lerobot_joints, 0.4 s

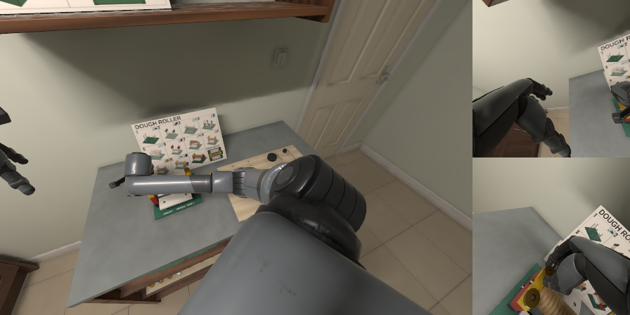R joints 31 26 -39 89 8 -77 62, 647 -147 133, -1 1 -100, 96 -28 -1, 16, tips 16 30 123, 25 64 125, 6 61 124, -13 40 59. L joints 92 57 -67 92 -107 79 -124, 604 57 431, 0 0 -100, -100 0 0, 96, tips 17 13 122, 29 -106 123, 6 -107 125, -18 -107 121. Torso joints 757. Base. Head -53 47. Camera 98 -64 711, 41 -54 -73, -80 -61 0
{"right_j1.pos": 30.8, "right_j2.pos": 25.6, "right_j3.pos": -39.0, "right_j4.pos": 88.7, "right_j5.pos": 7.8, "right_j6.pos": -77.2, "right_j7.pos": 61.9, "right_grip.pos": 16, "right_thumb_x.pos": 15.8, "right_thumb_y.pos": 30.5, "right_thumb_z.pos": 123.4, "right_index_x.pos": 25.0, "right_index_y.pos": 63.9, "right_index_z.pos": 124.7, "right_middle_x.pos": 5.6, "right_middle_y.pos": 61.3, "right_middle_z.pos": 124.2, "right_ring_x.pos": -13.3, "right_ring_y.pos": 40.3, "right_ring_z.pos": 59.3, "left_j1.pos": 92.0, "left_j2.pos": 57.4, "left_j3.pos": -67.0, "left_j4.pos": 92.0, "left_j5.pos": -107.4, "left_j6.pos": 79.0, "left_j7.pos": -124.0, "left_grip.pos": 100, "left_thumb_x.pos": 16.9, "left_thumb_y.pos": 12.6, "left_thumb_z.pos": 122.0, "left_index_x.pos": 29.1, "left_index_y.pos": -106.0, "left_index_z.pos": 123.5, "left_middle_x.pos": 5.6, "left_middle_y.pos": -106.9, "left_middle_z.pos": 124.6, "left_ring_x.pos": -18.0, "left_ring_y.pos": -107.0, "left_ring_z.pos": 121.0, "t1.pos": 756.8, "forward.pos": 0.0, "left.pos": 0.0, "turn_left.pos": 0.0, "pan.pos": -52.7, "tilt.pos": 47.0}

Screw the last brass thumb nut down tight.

{"right_j1.pos": 42.3, "right_j2.pos": 8.2, "right_j3.pos": -36.1, "right_j4.pos": 64.0, "right_j5.pos": -4.1, "right_j6.pos": -102.6, "right_j7.pos": 103.2, "right_grip.pos": 1, "right_thumb_x.pos": 19.7, "right_thumb_y.pos": 50.0, "right_thumb_z.pos": 116.5, "right_index_x.pos": 24.1, "right_index_y.pos": 52.8, "right_index_z.pos": 121.4, "right_middle_x.pos": 5.6, "right_middle_y.pos": 53.1, "right_middle_z.pos": 120.6, "right_ring_x.pos": -13.2, "right_ring_y.pos": 41.3, "right_ring_z.pos": 57.0, "left_j1.pos": 92.0, "left_j2.pos": 57.3, "left_j3.pos": -67.0, "left_j4.pos": 91.7, "left_j5.pos": -107.3, "left_j6.pos": 78.9, "left_j7.pos": -124.2, "left_grip.pos": 100, "left_thumb_x.pos": 16.8, "left_thumb_y.pos": 12.6, "left_thumb_z.pos": 122.0, "left_index_x.pos": 29.1, "left_index_y.pos": -106.0, "left_index_z.pos": 123.5, "left_middle_x.pos": 5.6, "left_middle_y.pos": -106.9, "left_middle_z.pos": 124.6, "left_ring_x.pos": -18.0, "left_ring_y.pos": -107.0, "left_ring_z.pos": 121.0, "t1.pos": 756.1, "forward.pos": 0.0, "left.pos": 0.0, "turn_left.pos": 0.0, "pan.pos": -52.7, "tilt.pos": 47.0}
